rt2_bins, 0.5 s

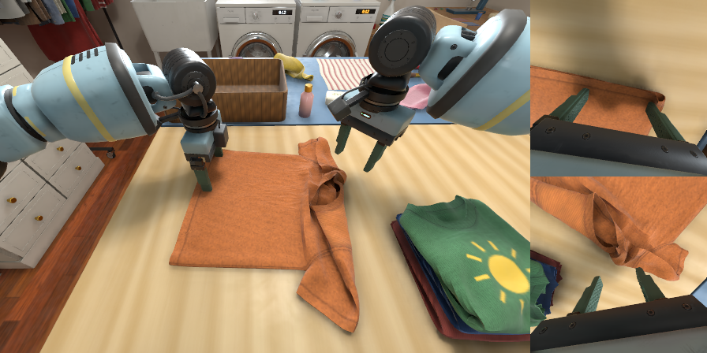R 561 -178 871, 0 -1 -100, 75 67 0, 59. L 576 128 814, 0 0 -100, 100 -7 0, 100. Base. Camera 232 1 1171, 67 1 -74, 2 -100 0

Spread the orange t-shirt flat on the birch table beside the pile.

0 98 171 130 128 128 184 146 128 128 128 128 128 128 22 128 128 128
